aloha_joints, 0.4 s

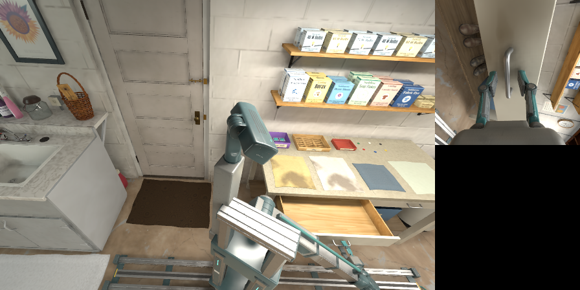R joints 84 67 109 110 67 -104 -29, 311 -514 761, 85 47 -26, 22 13 97, 40. Torso joints 597. Base. Camera -509 -13 1982, 66 36 -66, 50 -86 4
[1.460, 1.167, 0.109, 0.110, 1.165, -1.814, -0.511, 0.42, 0.597, 0.000, 0.000, 0.000]

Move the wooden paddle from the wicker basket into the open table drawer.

[1.514, 1.238, 0.100, 0.100, 1.149, -1.806, -0.548, 0.52, 0.597, 0.000, 0.000, 0.000]
